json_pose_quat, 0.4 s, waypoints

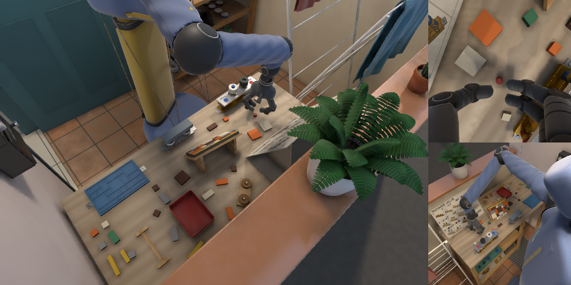R 619 -269 43, -7 0 -100, -100 5 7, 21, tips 0 -23 159, 15 21 160, -15 21 160. Base. Camera 722 -1112 1009, -19 51 -84, 93 36 1
{"arm": {"position": [0.619, -0.269, 0.043], "rotation": [0.022, 0.688, -0.725, -0.024], "gripper": 0.021, "thumb": [0.000, -0.023, 0.159], "index": [0.015, 0.021, 0.160], "middle": [-0.015, 0.021, 0.160]}, "base": [0.000, 0.000, 0.000]}

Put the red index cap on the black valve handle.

{"arm": {"position": [0.619, -0.269, 0.017], "rotation": [0.018, 0.688, -0.725, -0.023], "gripper": 0.022}}
